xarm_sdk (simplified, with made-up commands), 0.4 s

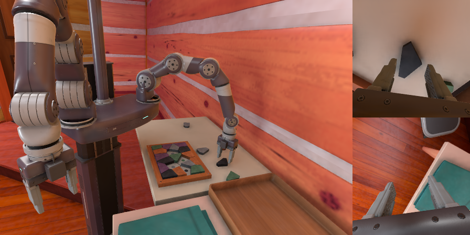R 307 -382 251, -1 0 -100, 1 100 0, 65. L 456 362 44, 0 0 -100, 99 -13 0, 57. Base. Camera 731 -504 614, -53 76 -38, 80 59 5
right.set_servo_cartesian([307.3, -381.7, 251.3, 179.9, -0.5, 179.5])
right.set_gripper_position(588)
left.set_servo_cartesian([455.9, 361.9, 43.7, 179.9, 0.1, 82.6])
left.set_gripper_position(515)
base.move(0.0, 0.0, 0.0)

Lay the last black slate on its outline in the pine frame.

right.set_servo_cartesian([307.1, -382.0, 251.2, 179.9, -0.4, 179.5])
left.set_servo_cartesian([455.8, 361.4, 38.0, 179.9, -0.1, 82.7])
base.move(-0.2, 0.0, 0.0)
